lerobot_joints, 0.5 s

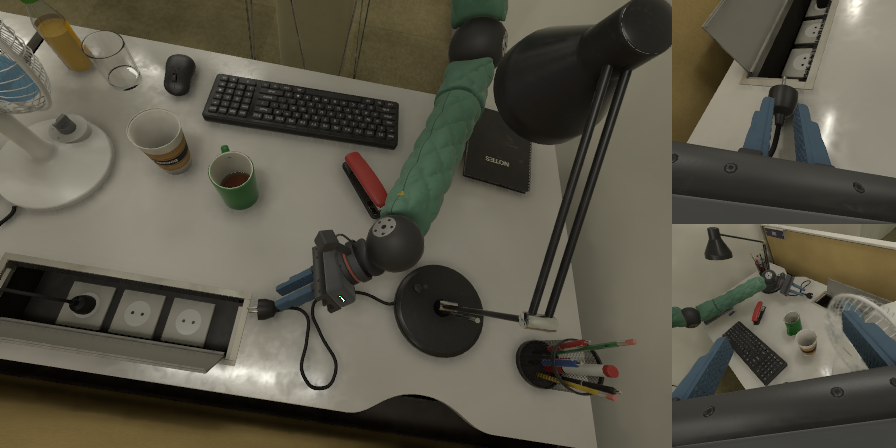R joints -3 49 38 138 -75 76 -16, 505 -390 1268, 53 76 -38, 81 -58 -4, 110. L joints 31 22 -28 76 -101 51 -91, 932 124 798, 44 -76 -48, -85 -17 -50, 21. Torso joints 762. Camera 1011 171 1350, -38 3 -92, -15 98 10
{"right_j1.pos": -3.4, "right_j2.pos": 49.2, "right_j3.pos": 37.5, "right_j4.pos": 138.4, "right_j5.pos": -74.9, "right_j6.pos": 75.7, "right_j7.pos": -15.9, "right_grip.pos": 100, "left_j1.pos": 30.5, "left_j2.pos": 22.2, "left_j3.pos": -28.1, "left_j4.pos": 75.6, "left_j5.pos": -101.0, "left_j6.pos": 51.4, "left_j7.pos": -91.1, "left_grip.pos": 19, "t1.pos": 761.5}

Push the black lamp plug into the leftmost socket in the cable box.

{"right_j1.pos": -3.3, "right_j2.pos": 49.2, "right_j3.pos": 37.5, "right_j4.pos": 138.5, "right_j5.pos": -74.9, "right_j6.pos": 75.7, "right_j7.pos": -15.9, "right_grip.pos": 100, "left_j1.pos": 31.1, "left_j2.pos": 20.4, "left_j3.pos": -28.0, "left_j4.pos": 71.2, "left_j5.pos": -99.5, "left_j6.pos": 49.5, "left_j7.pos": -97.3, "left_grip.pos": 0, "t1.pos": 761.5}
